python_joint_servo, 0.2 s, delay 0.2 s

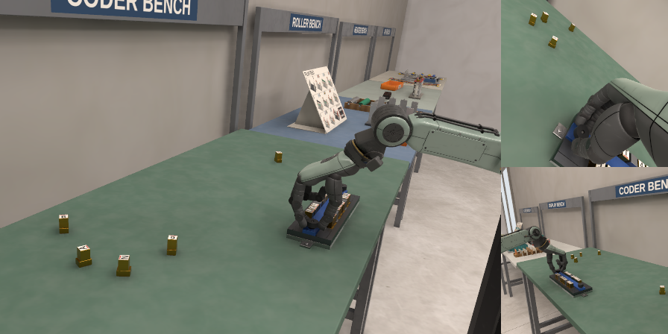R joints 41 -8 106 -11 -62 18, 407 -302 911, 0 0 -100, 55 -83 0, 20, tips 20 35 149, 31 75 151, 9 74 150, -13 48 80. Torso joints 825. Base. Camera 1103 350 1323, -59 -75 -31, -80 59 9
arm.servo_j([0.710, -0.144, 1.852, -0.189, -1.088, 0.308])
arm.gripper.move(0.020)
arm.move_thumb(0.020, 0.035, 0.149)
arm.move_index(0.031, 0.075, 0.151)
arm.move_middle(0.009, 0.074, 0.150)
arm.move_ring(-0.013, 0.048, 0.080)
torso.move(0.825)
base.move(0.000, 0.000, 0.000)

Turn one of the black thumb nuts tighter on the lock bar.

arm.servo_j([0.704, -0.145, 1.851, -0.203, -1.092, 0.337])
arm.gripper.move(0.000)
arm.move_thumb(0.023, 0.067, 0.136)
arm.move_index(0.028, 0.060, 0.145)
arm.move_middle(0.007, 0.062, 0.143)
arm.move_ring(-0.013, 0.048, 0.075)
